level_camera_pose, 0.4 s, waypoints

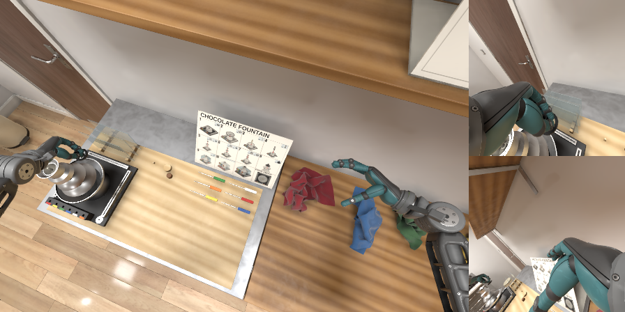R 309 561 141, -94 34 -1, -2 -1 100, 96, tips 15 -12 123, 21 106 124, 4 106 125, -13 107 122. L -567 668 279, 23 97 13, 49 0 -87, 3, tips 17 -39 123, 23 -50 124, 6 -64 124, -10 -43 55. Base. Head 0 68. Camera 985, 0 93 37, 100 0 0
R577640285406534499498499600096t500500500i500500500m500500500r500500500 L358667320523597513549500413003t500500500i500500500m500500500r500500500 B500500500 E500500

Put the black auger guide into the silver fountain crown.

L337662310524596511544500410000t499494498i500502499m500505498 E499500
